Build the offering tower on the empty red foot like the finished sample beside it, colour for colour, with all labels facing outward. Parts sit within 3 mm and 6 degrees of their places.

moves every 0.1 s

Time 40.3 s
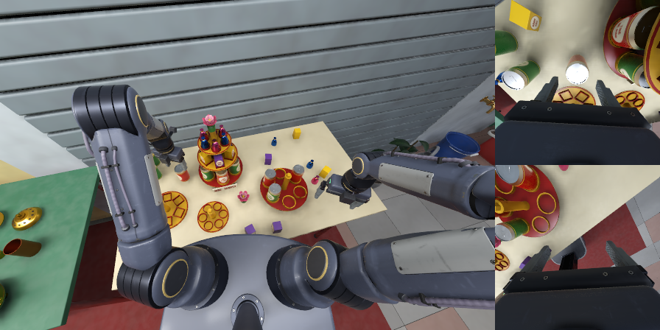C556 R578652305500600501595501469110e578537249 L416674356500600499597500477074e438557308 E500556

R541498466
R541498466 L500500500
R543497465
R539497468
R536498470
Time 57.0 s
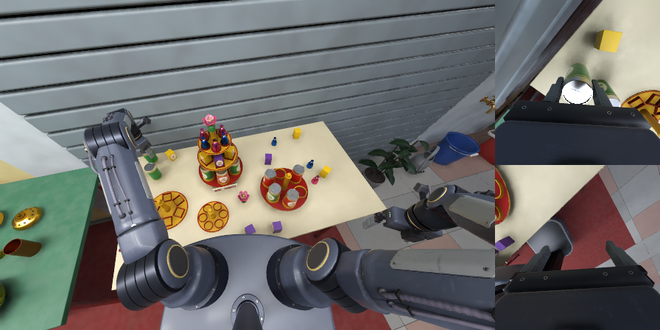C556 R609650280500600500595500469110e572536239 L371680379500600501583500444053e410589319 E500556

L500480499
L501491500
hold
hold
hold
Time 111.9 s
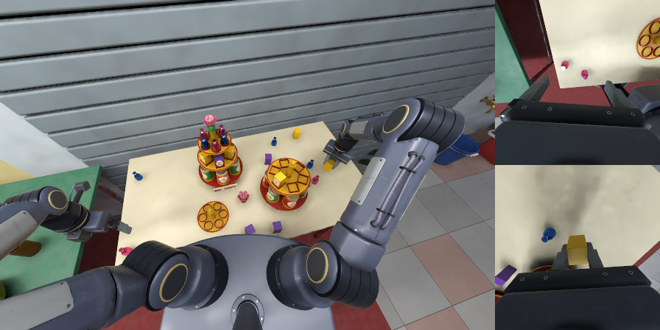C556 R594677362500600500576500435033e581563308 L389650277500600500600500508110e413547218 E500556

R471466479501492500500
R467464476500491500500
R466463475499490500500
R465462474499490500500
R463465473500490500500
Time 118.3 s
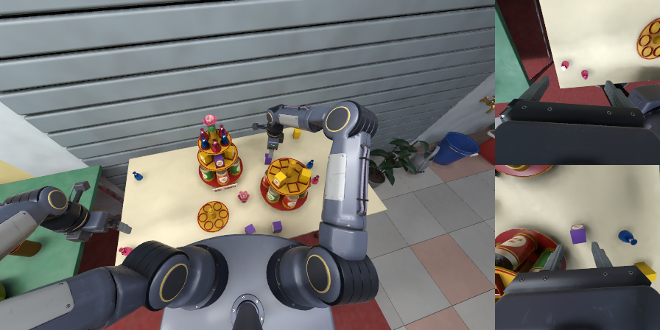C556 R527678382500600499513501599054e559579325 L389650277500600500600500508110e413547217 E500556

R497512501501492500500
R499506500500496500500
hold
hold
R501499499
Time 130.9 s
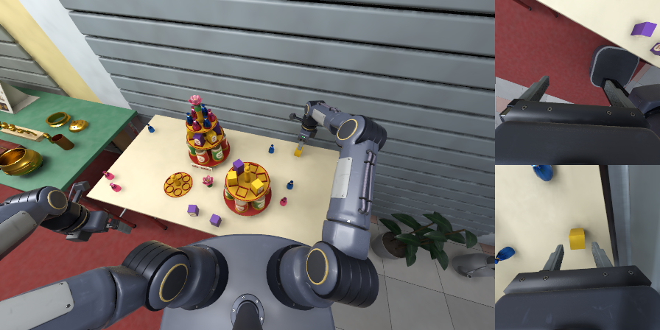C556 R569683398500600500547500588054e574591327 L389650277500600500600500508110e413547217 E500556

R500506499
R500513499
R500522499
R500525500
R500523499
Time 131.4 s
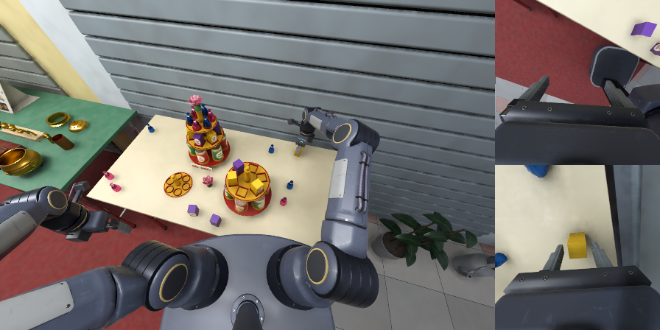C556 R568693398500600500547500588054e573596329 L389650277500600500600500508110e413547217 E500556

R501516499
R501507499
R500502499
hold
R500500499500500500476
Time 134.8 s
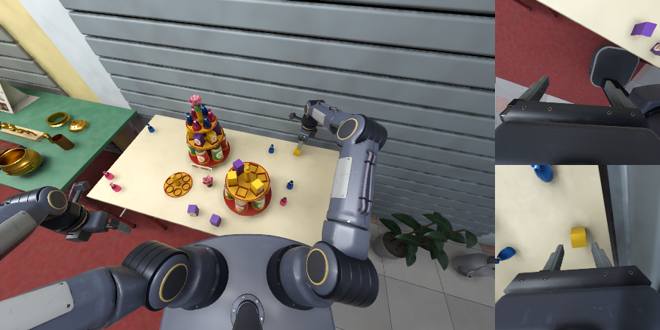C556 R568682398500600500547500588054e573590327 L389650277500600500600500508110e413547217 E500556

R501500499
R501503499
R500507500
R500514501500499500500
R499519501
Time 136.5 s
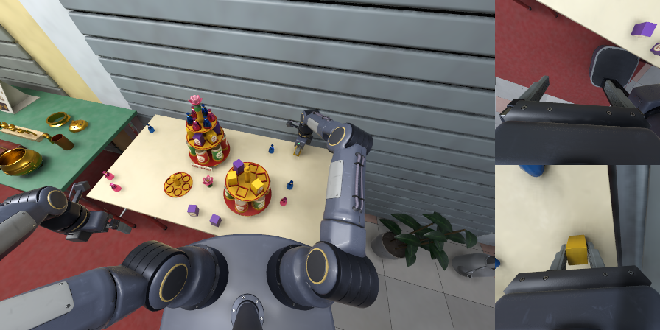C556 R568696399500600500545500589034e572600330 L389650277500600500600500508110e413547217 E500556

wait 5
R501499499
hold
hold
R501499499
hold
hold
R500494499
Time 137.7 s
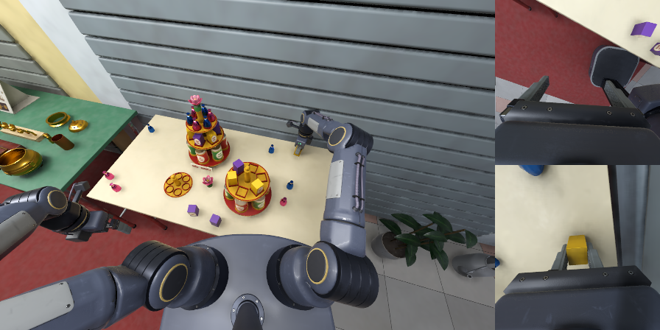C556 R568696399500600500545500589033e572600330 L389650277500600500600500508110e413547217 E500556

R500490499501499500500
R500489499501496500500
R500491499500492500500
R500491500500488500500
R500491500500485500500
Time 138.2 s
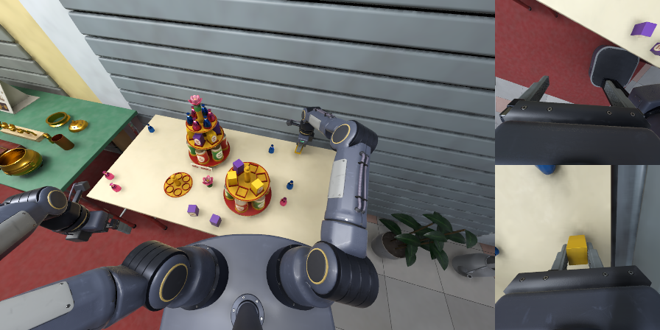C556 R568691399500600500532500595033e573597329 L389650277500600500600500508110e413547217 E500556

R500490499500483501500
R500490499500482501500
R501490499500481500500
R501491499500482500500
R500491499500483500500
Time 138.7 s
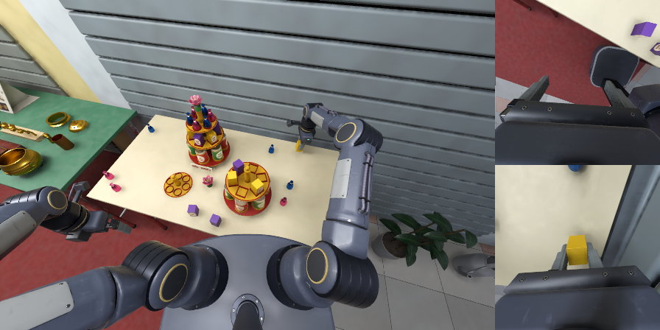C556 R568686399500600500499500600033e574595328 L389650277500600500600500508110e413547217 E500556

R500490499500482500500
R500491499500484500500
R501492498500486500500
R500494498500490500500
R500496499500494500500
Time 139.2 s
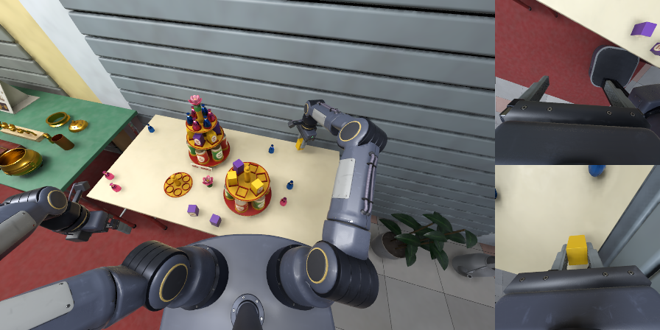C556 R568683399500600500474500597033e576593327 L389650277500600500600500508110e413547217 E500556

hold
hold
hold
R498493498501500500500
R495486495
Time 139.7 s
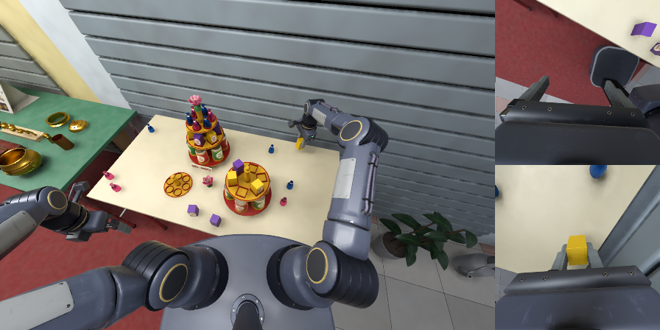C556 R568682399500600500473500596033e576592327 L389650277500600500600500508110e413547217 E500556

R486478488500501500500
R477473480500503500500
R468470474500507500500
R463470471500511500500
R461471470500512500500
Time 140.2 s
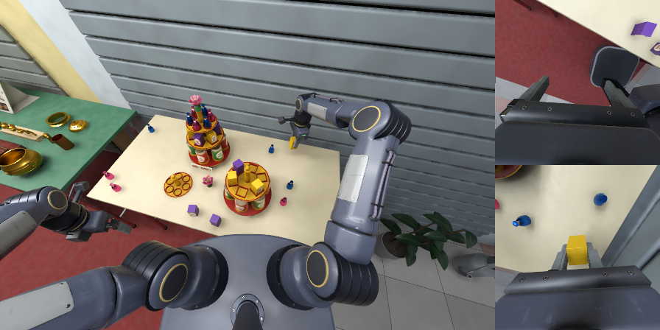C556 R552666387500600501485499599033e573575320 L389650277500600500600500508110e413547217 E500556

R460472469500513500500
R459476468499513500500
R458480468499512500500
R457483467500512501500
R456485466500513501500
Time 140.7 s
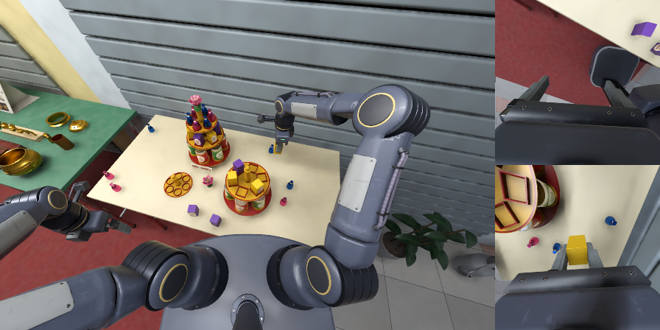C556 R532656371500600501506499600033e564559310 L389650277500600500600500508110e413547218 E500556

R457486466500513500500
R457487466499512500500
R459489466499512500500
R461493467500511500500
R470500475500509500500
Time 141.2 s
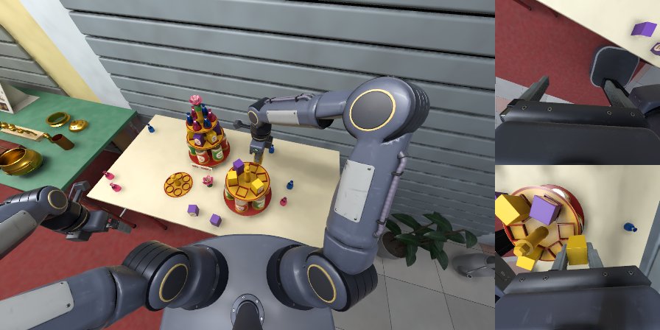C556 R509650353501600501528499596033e554550303 L389650277500600500600500508110e413547218 E500556

R479506483500507501500
R490512491
R498514496
R501514499
R501511500
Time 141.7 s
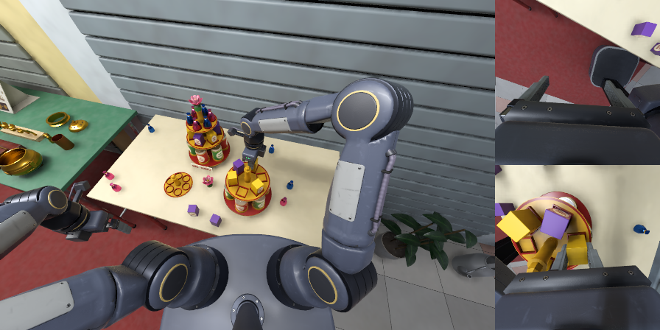C556 R503657349500600501534499594033e549551304 L389650277500600500600500508110e413547218 E500556

R501507499
hold
hold
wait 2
R501499499500500500509
hold
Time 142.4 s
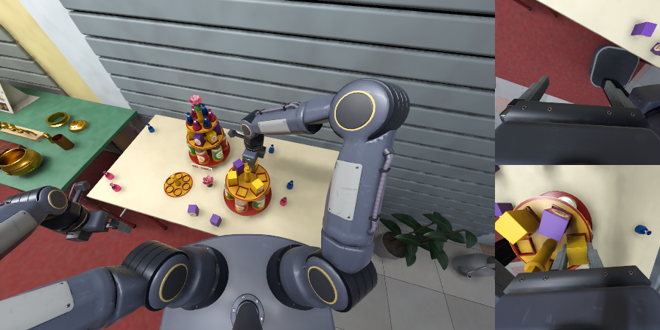C556 R504658349500600501534499594034e549552305 L389650277500600500600500508110e413547218 E500556

hold
hold
R501498499 L501499499500500500460
R501493499 L503500500500502500460
R501485499 L506501502500504500460
R500472499 L511503504500508500500
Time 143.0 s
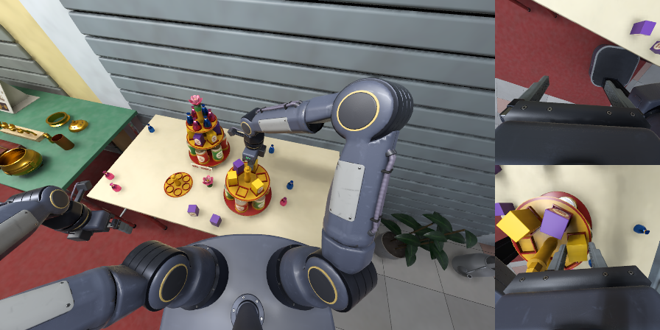C556 R504656349500600501534499594042e550551304 L390651278500600500600500506110e413547218 E500556

R500461499499500500500 L516505507500512500500
R501458499 L520508509500516500460
R503464497 L521509510500518500469
R510475491 L522509510500519500500
R519485484500501500500 L522509511501518500500
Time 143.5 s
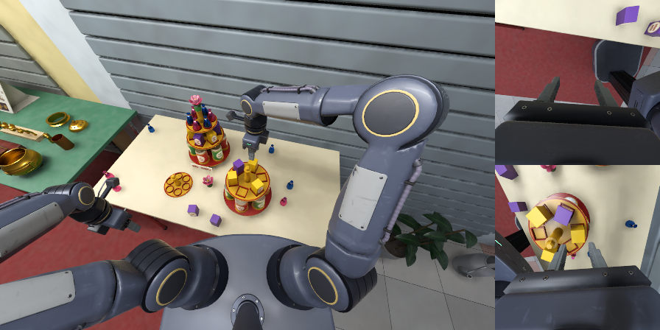C556 R504638348500600500534500594042e554545296 L399655283500600499598500479068e411545226 E500556

R530492475500506500500 L523509511501518500500
R539495467500512500540 L523509511500518500500e502493528
R544497463500516500540 L523510511500519500500e508490534
R544498463500517500540 L522509511501518500500e524484543
R544499463499517500540 L521508512501518500500e545480556
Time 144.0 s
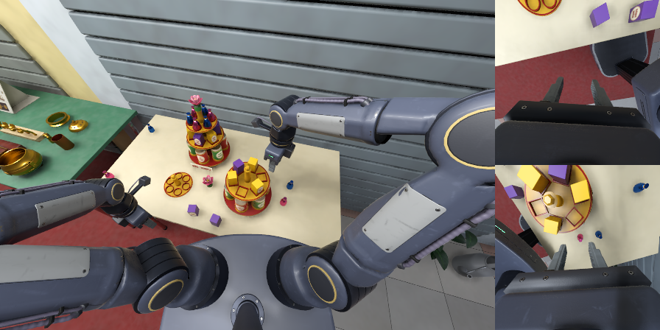C556 R525634331500600500554500584042e568538277 L412661290500600500583500444054e416539244 E500556

R545500463499518500540 L520510512500518500500e544486556
R544501463500518500540 L520512512500518500500e529496545
R544501462500518499540 L520512511500519499500e516501535
R544501462499517499500 L520511511501519499500
R544501463499518500500 L520512512501519500500
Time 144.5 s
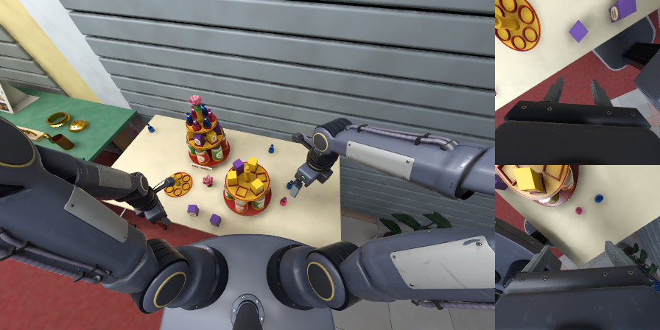C556 R549635312500600500578500562110e579537251 L422667297500600500559500420054e431536268 E500556

R544502464500518500500 L519513512500518500500
R545503465500517499500 L518513512500518499500
R547506467499517499500 L518514513500519499500
R549509471499517499500 L517515514501519500500
R549513476500517499500 L515515514501518500500
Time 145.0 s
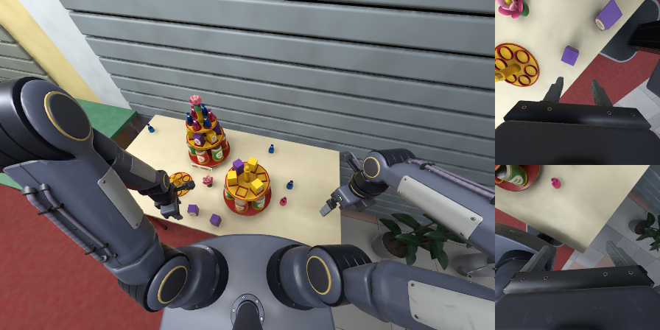C556 R573638295500600500594501534110e579541227 L432675305500600500528500404054e435541284 E500556

R551516477500518499500 L514516513500518500500
R551517478499518499500 L512515512500516499500
R551517479499518499500 L510513511500514499500
R548515481500516499500 L506509508500510500500
R541513484500513499500 L503505504501506500500
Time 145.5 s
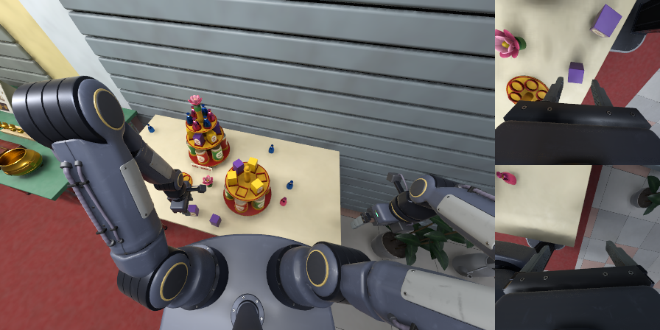C556 R597646284499600500600501505110e574539228 L437682310500600499502499400054e437547296 E500556

R531510488500509499500 L502502502
R519506492 L500501500500501500500
R508502496
R503500498
hold
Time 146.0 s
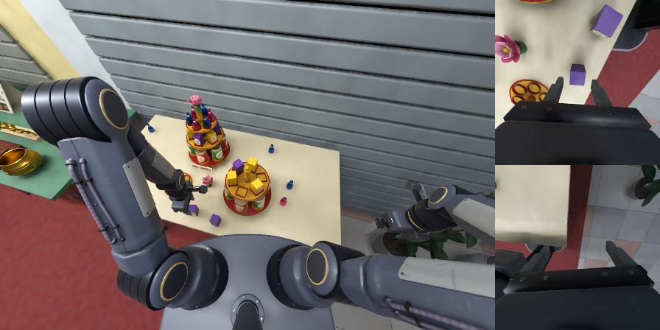C556 R609650280500600500600500494110e575538234 L438683312500600500498500400054e437548297 E500556

hold
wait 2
R499499500
R498500500
hold
hold
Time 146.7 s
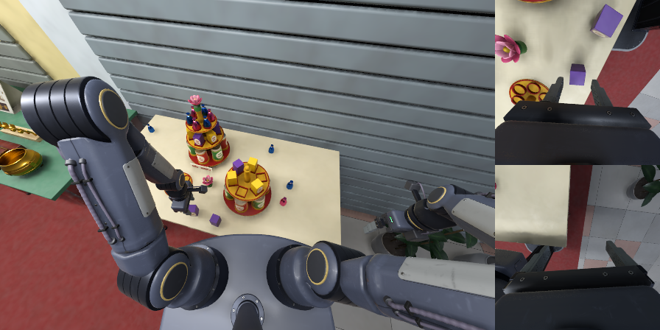C556 R608650280500600500600500494110e575538234 L438683311500600500498500400054e437548297 E500556

hold
L500506499
L500513499
L499521500
L499526500
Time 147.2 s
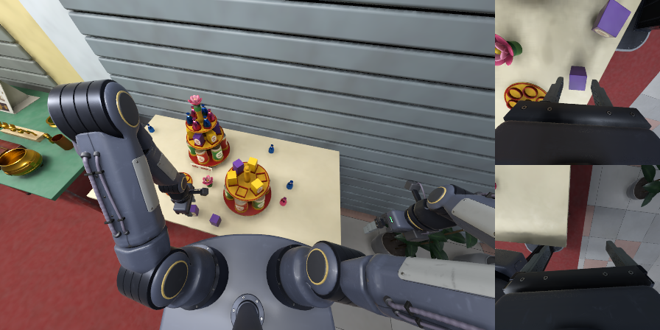C556 R608650280500600500600500494110e575538234 L438690312500600500498500400054e437552303 E500556

L499523499
L499516499
L500508499
L500503499
hold
L499499499500500500477
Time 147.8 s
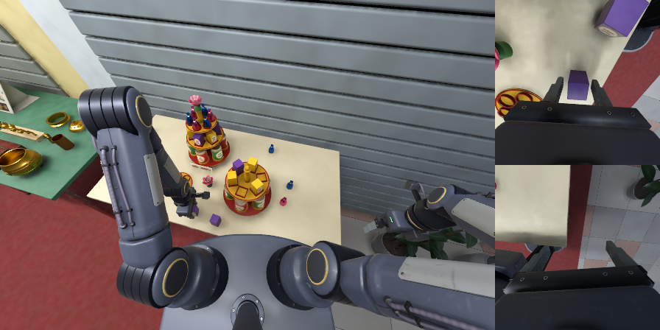C556 R608650280500600500600500494110e575538234 L438696312500600500498500400054e438559310 E500556

hold
hold
hold
hold
hold
hold
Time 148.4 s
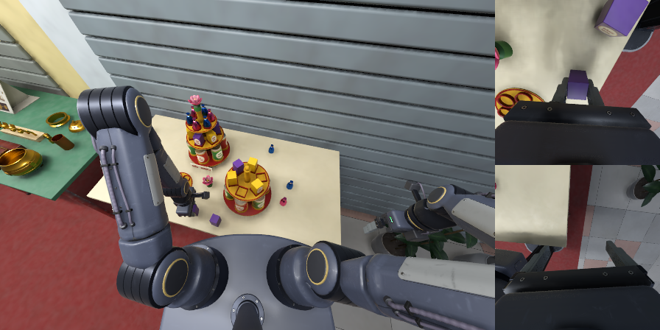C556 R608650280500600500600500494110e575538234 L438696311500600500498500400033e438559310 E500556

hold
L500494499
L500486499501500499500
L500476499
L500470500
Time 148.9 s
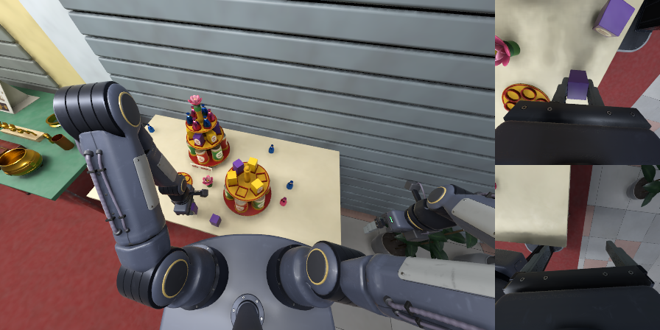C556 R608650280500600500600500494110e575538234 L438689312501600501498501400033e436554304 E500556

L500473499
L500482498
L499491499
hold
hold
hold
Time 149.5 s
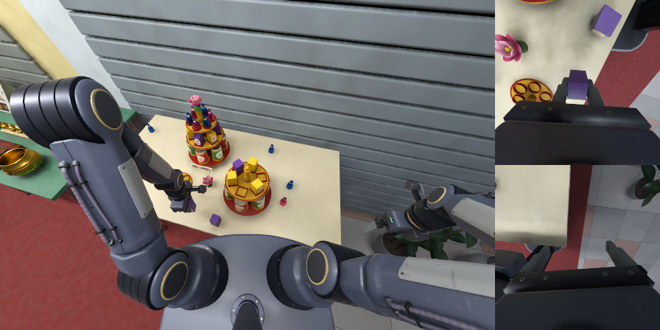C556 R608650280500600500600500494110e575538234 L438682311501600500498501400033e436547295 E500556

hold
hold
L500500500
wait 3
L501494499500498500500
L501487500500495501500
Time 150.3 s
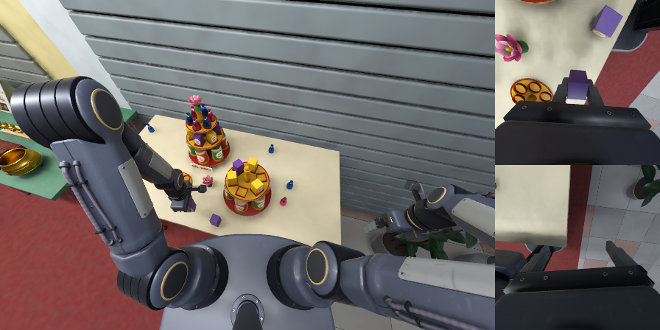C556 R608650280500600500600500494110e575538234 L438681312501600500499500400033e436546294 E500556

L503477502500491501500e510484477
L507468503500487500500e511481467
L513462506500484500500e510481461
L518460509500482500500
L523461511500481500500
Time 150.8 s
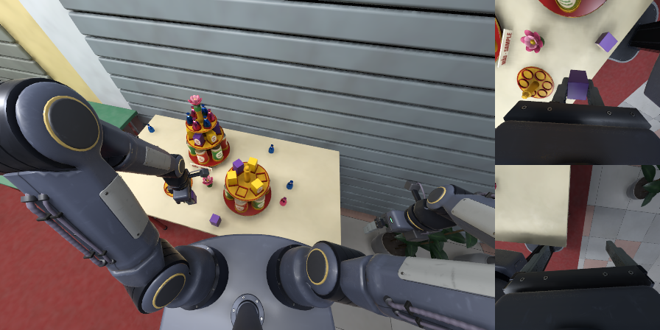C556 R608650280500600500600500494110e575538235 L443664315500600501524501403033e441537277 E500556

L527462511500481500500
L531466510499481500500
L534468510499481500500
L536471508500481500500
L538474506500481500500e518497489
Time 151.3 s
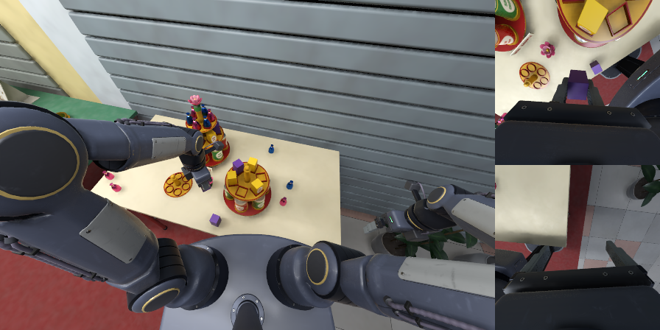C556 R608650280500600500600500494110e575538234 L458648320499600500554500416033e446534266 E500556

L541475504500480500500e522498490
L541478502500481500500e522499492
L543479502500481499500e523500493
L543481502500481499500
L543483502500481500500
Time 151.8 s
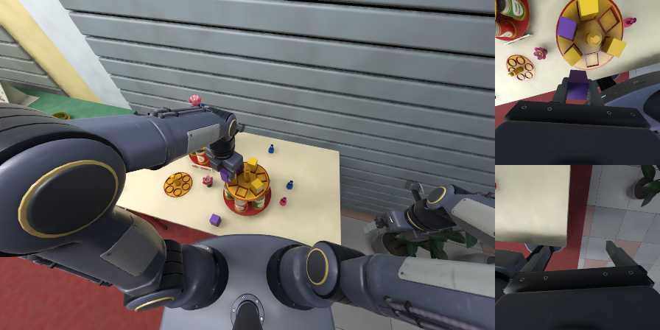C556 R608650280500600500600500494110e575538234 L483634323499600500582500443033e459534262 E500556

L545483504500480500500
L543485508500481500500
L541487512500482499500
L535494517500483499500
L528503521500484500500
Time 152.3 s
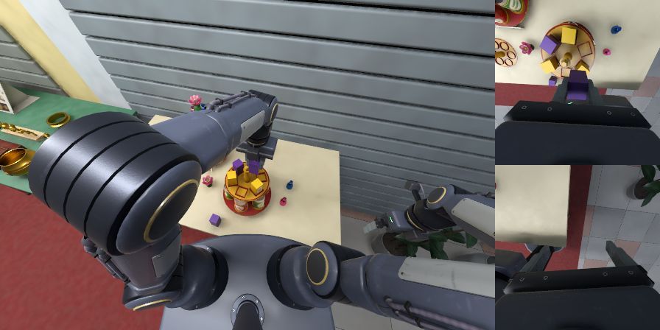C556 R608650280500600500600500494110e575538234 L506627329499600499597500475033e476538264 E500556

L519519520501484500500e532516515
L512532516501483499500e530518515
L505540511501482499500
L501542506500482499500
L500537502500486500500
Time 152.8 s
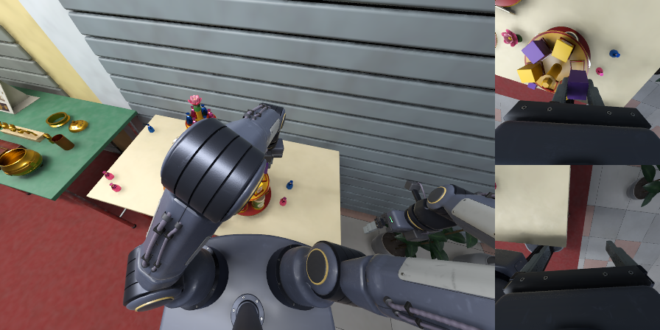C556 R608650280500600500600500494110e575538234 L513645337500600499600500507033e490547273 E500556

L499529500500490500500
R499499499 L499522499501494500500
L499517500
L499512499
L499510499
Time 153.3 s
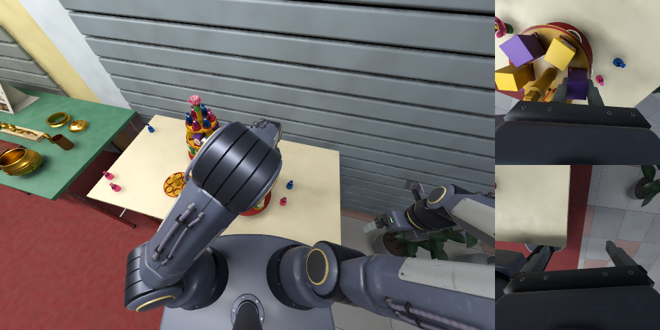C556 R608650280500600500600500494110e575538234 L513656337499600500598501517033e495552276 E500556

L499506499
hold
hold
hold
hold
L499499499500500499509
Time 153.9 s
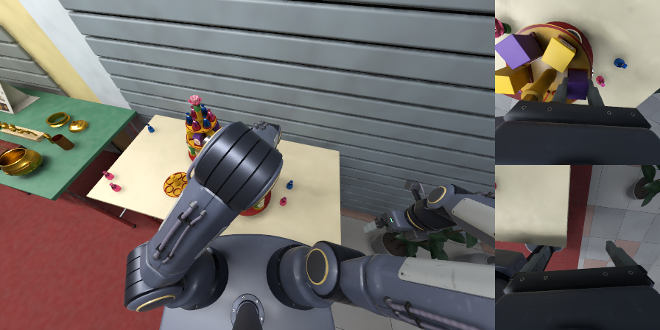C556 R608650280500600500600500494110e575538234 L513658337499600500599501517033e496552277 E500556

hold
L499499499500500500500
hold
L499498499
L499493499
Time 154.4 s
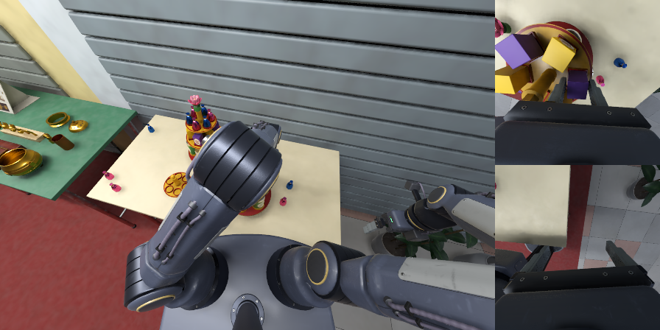C556 R608650280500600500600500494110e575538234 L513658337500600500599500517042e495552277 E500556

L499486500
L500477499500502499500
L500470498500505499500e491489489
L499468496500510500500
L498470494500516500512
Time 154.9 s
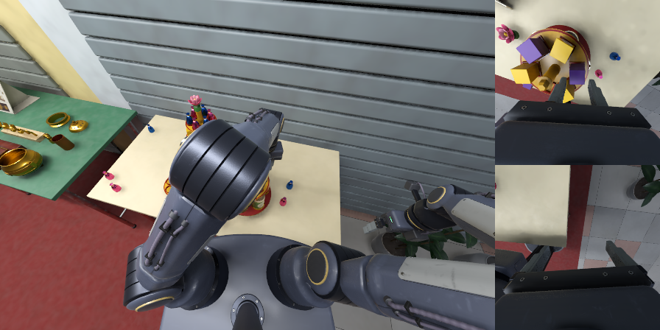C556 R608650280500600500600500494110e575538234 L513644336500600500600500506042e491547273 E500556

L498472489500519500500
L496476483500519500500
L494485476500519500500
L492494472500520500500
L490503471500520500500
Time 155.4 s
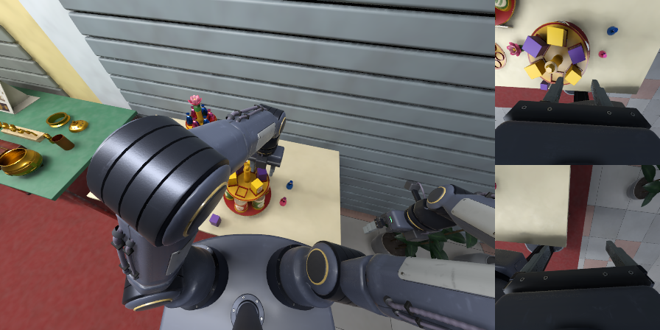C556 R608650280500600500600500494110e575538234 L511636327500600500596499473054e480540265 E500556

L486509473500520500500
L482513478500520500500e485494493
L479515482500520500500
L477515486500519500500
L474515489500519500500
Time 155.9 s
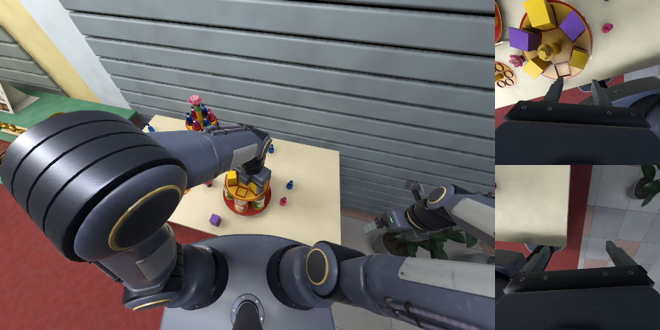C556 R608650280500600500600500494110e575538234 L500644315500600500578500437054e471536262 E500556

L473515491500519500500
L473516492500520500500
L474516492500520500500
L474516492500520501500
L475516491500519501500
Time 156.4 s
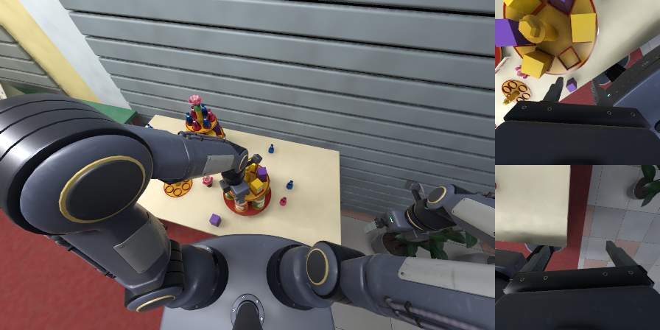C556 R608650280500600500600500494110e575538234 L487653311500600500549500413054e462535266 E500556

L475517491500519500500
L476518491500519500500
L476518490500520500500
L477519490500520500500
L477520490500520500500
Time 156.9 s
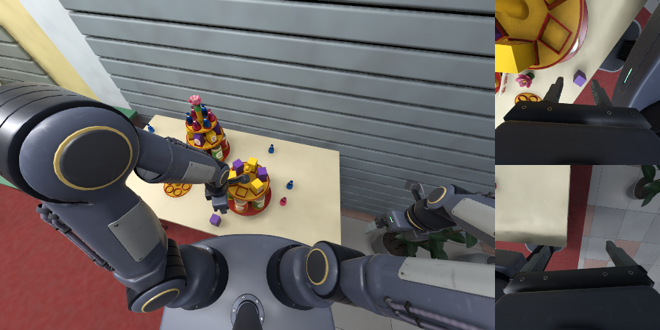C556 R608650280500600500600500494110e575538234 L476662306500600500518500402054e456536272 E500556

L479521491500519500500
L480522491500519500500
L482524492500520500500
L485525493500520500500
L488525494500518500500
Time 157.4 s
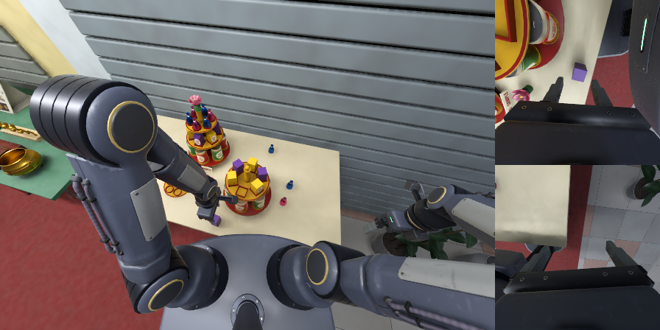C556 R608650280500600500600500494110e575538234 L465676302500600499477499403054e455540285 E500556

L492523496500515500500
L496517497500510500500
L498511498501506500500
L499505499
L499502499500501500500
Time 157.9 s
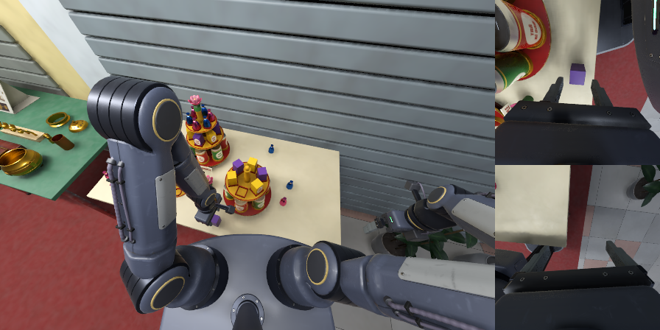C556 R608650280500600500600500494110e575538234 L464683301500600500464500407054e460546295 E500556

hold
hold
L500505500
L500512500
L499521500501499500500
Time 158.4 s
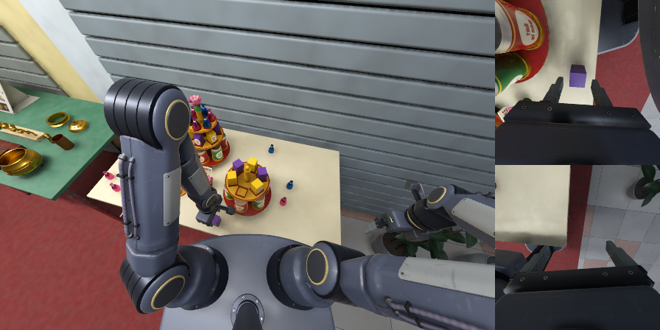C556 R608650280500600500600500494110e575538234 L464687301500600500464499407054e462549298 E500556

L499526500
L499524499
L500516499
L500508499
hold
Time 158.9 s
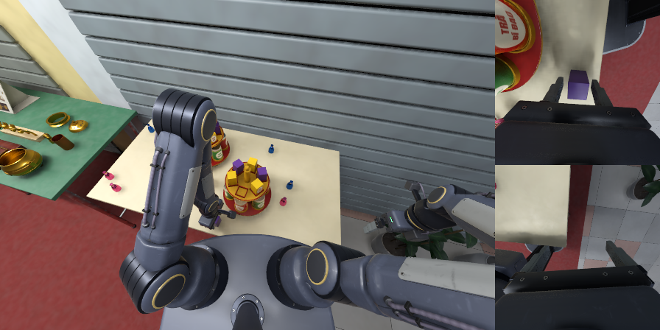C556 R608650280500600500600500494110e575538234 L464696301500600500465500406054e470560308 E500556

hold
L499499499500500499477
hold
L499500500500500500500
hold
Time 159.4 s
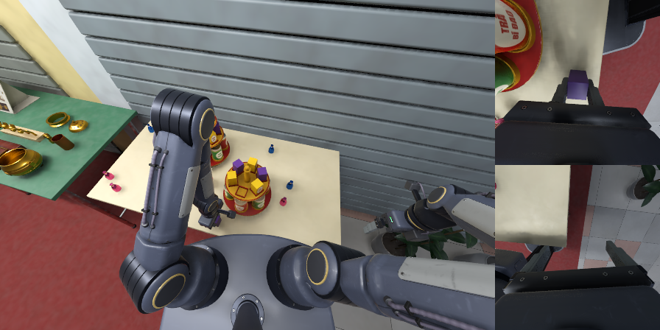C556 R608650280500600500600500494110e575538234 L464696301500600500465500406034e469560308 E500556

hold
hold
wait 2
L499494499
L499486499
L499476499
